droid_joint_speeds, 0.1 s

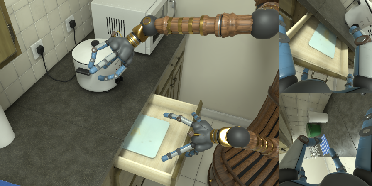R joints -47 109 100 96 127 46 -33, 957 -216 1209, 84 0 -54, -42 64 -64, 39, tips 0 -30 179, 145 0 159, 0 29 179, -146 0 158. L joints -11 10 9 119 42 -85 141, 686 18 939, 49 -71 -51, 30 -41 86, 195, tips 0 110 179, 146 0 157, -2 -121 174, -146 0 158. Torso joints 315. Camera 1132 694 1896, -28 -69 -67, -93 38 -1

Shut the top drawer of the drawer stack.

[-0.01, 0.01, 0.00, -0.01, -0.03, -0.01, 0.02, 0.80, 0.000, 0.000, 0.000, 0.000, 0.000, 0.000, 0.000, 0.000, 0.000, 0.000, 0.000, 0.000, -0.18, 0.20, -0.10, -0.40, -0.15, 0.58, 0.12, 0.01, 0.000, 0.000, 0.000, 0.000, 0.000, 0.000, 0.003, 0.022, 0.004, 0.000, 0.000, 0.000, 0.000]
